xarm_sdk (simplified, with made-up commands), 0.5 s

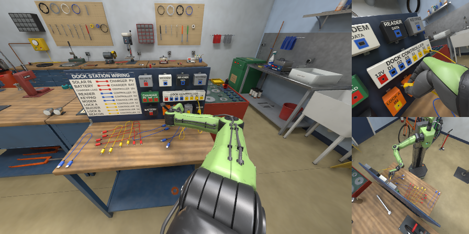R 470 -679 180, 73 -47 -50, -44 -88 19, 0, tips 16 37 124, 16 59 125, 6 44 63, -10 42 56. Base. Head -60 36. Camera 94 -76 609, 41 -70 -58, -86 -50 0
arm.set_servo_cartesian([470.2, -678.6, 179.5, 159.6, -57.6, -9.0])
arm.set_gripper_position(0)
arm.move_thumb(15.6, 36.8, 124.1)
arm.move_index(15.6, 59.3, 125.2)
arm.move_middle(6.4, 44.4, 63.5)
arm.move_ring(-9.8, 42.3, 55.8)
base.move(0.0, 0.0, 0.0)
head.move(-59.8, 35.5)

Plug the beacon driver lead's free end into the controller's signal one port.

arm.set_servo_cartesian([400.7, -736.8, 222.1, 165.5, -51.7, -43.0])
arm.move_thumb(18.4, 63.2, 112.3)
arm.move_index(21.0, 32.7, 113.0)
arm.move_middle(6.3, 44.3, 63.3)
arm.move_ring(-9.8, 41.5, 56.3)
